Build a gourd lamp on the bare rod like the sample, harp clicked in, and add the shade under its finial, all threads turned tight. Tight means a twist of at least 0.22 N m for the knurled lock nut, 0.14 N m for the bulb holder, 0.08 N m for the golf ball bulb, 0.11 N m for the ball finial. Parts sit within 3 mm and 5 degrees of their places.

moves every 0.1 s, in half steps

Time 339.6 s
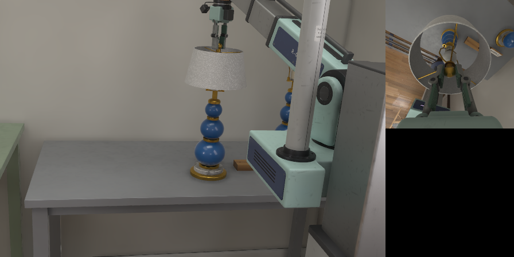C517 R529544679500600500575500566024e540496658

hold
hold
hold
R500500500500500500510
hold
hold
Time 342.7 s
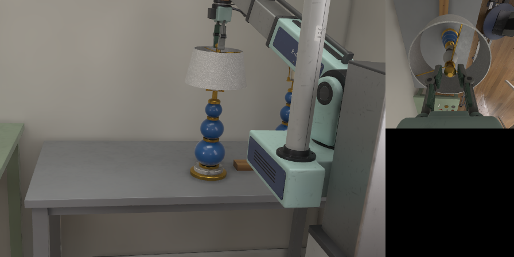C517 R529544679500600500541500409034e540496659

R500500500500352500500
R500500500500350500500
R500500500500350500500
R500500500500350500500
R500500500500376500500
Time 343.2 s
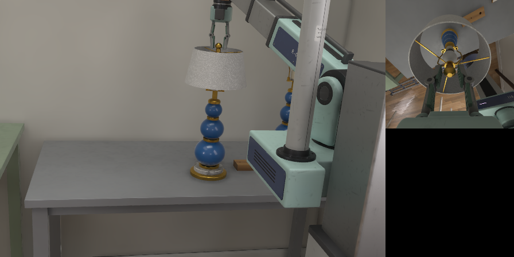C517 R529544679500600500600500490034e540496659

R500500500500420500500
R500500500500462500466
hold
hold
hold
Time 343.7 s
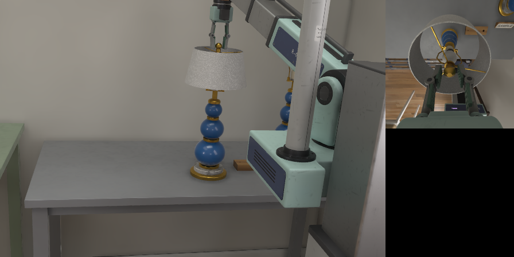C517 R529544679500600500597500525034e540496659

hold
hold
hold
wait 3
R500500500500546500500
R500500500500592500500
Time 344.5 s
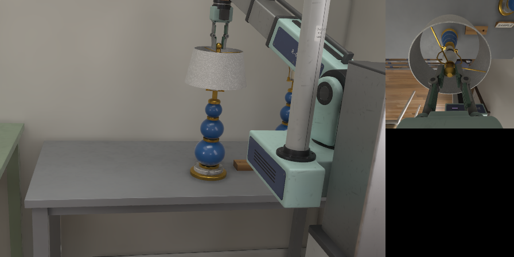C517 R529544679500600500598500520024e540496659

R500500500500628500500
R500500500500642500500
R500500500500646500500
R500502500500648500500
R500502500502648500500
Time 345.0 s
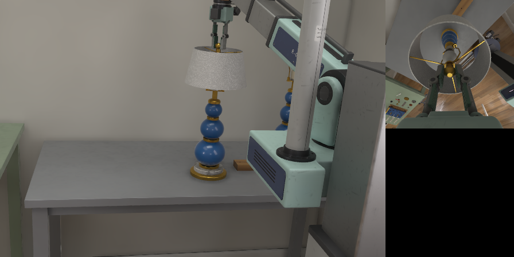C517 R529544679500600500573500432024e540496659

R500502500502648500500
R500502502500648500500
R500500502500648500500
R500500502500648500500
R498502502502648500500
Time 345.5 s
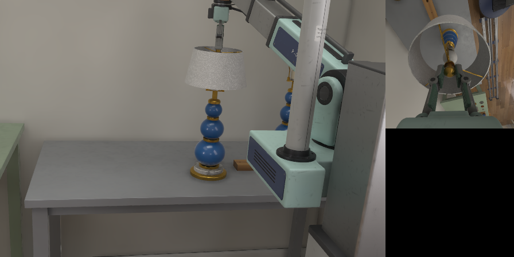C517 R529544679500600499479499402024e540496659

R498502502502648500500
R498502502500648500500
R500502502500648500500
R500500502500648500500
R500502502500648498500
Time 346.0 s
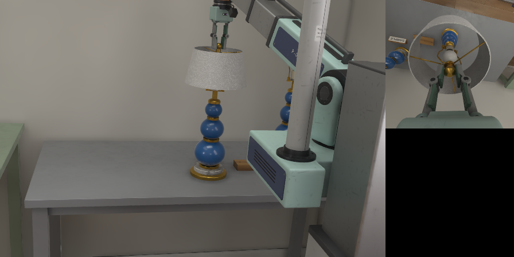C517 R529544679500600500405500468024e540496659

R500502502500648498500
R500502502500648500500
R500502502500648500500
R500502502500648500500
R500500502500648498500
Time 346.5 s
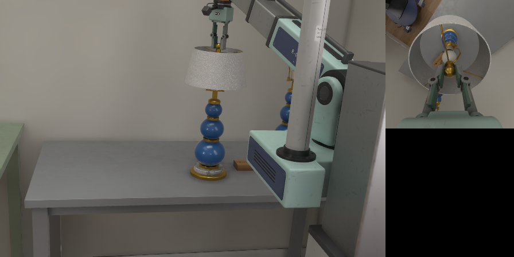C517 R529544679500600500424500565024e540496658

R502500502500648500500
R502500502500644500500
R502500502500622500500
R502500502500596500500
R502500502500578500500
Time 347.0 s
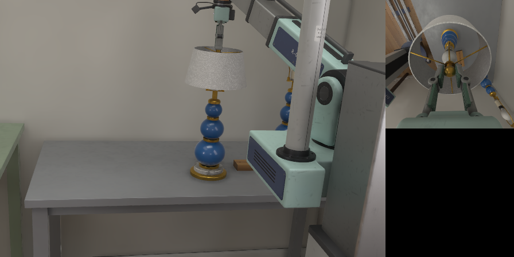C517 R529544679500600500505500600024e540496658

R500500502500570500500
R500500502500566500500
R498500502500564500500
R500500502500564500500
R500500502500564500500
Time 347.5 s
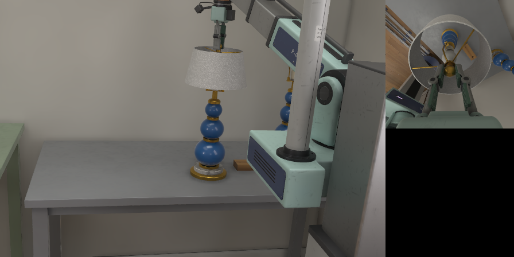C517 R529544679500600500549500587024e540496659

R500500502500564500500
R500500502500560500500
R500500502500544500500
R500500500500526500500
hold
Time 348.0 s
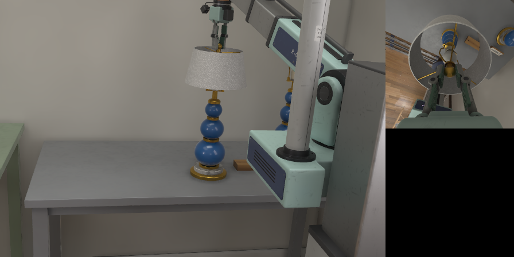C517 R529544679500600500576500565024e540496659

hold
hold
hold
R502500500500502500510
hold
hold
